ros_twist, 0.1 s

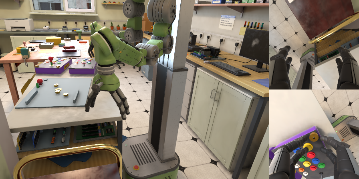R 300 -591 81, 9 11 -99, -76 65 0, 34, tips 19 -25 146, 18 25 147, -18 25 146, -18 -25 146. L 417 462 139, 0 0 -100, 79 -62 0, 126, tips 18 74 147, 18 -74 147, -18 -74 147, -18 74 147. Base. Camera 536 1050 494, -33 -85 -41, -94 34 3

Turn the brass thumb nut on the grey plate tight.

right_twist: {linear: {x: -0.028, y: 0.010, z: -0.005}, angular: {x: 0.01, y: -0.04, z: 1.89}}
right_gripper: {position: 0.034}
right_thumb: {thumb_x: 0.000, thumb_y: 0.000, thumb_z: 0.000}
right_index: {index_x: 0.000, index_y: 0.000, index_z: 0.000}
right_middle: {middle_x: 0.000, middle_y: 0.000, middle_z: 0.000}
right_ring: {ring_x: 0.000, ring_y: 0.000, ring_z: 0.000}
left_twist: {linear: {x: 0.000, y: 0.000, z: 0.000}, angular: {x: 0.00, y: 0.00, z: 0.00}}
left_gripper: {position: 0.126}
left_thumb: {thumb_x: 0.000, thumb_y: 0.000, thumb_z: 0.000}
left_index: {index_x: 0.000, index_y: 0.000, index_z: 0.000}
left_middle: {middle_x: 0.000, middle_y: 0.000, middle_z: 0.000}
left_ring: {ring_x: 0.000, ring_y: 0.000, ring_z: 0.000}
cmd_vel: {linear: {x: 0.000, y: 0.000}, angular: {z: 0.00}}
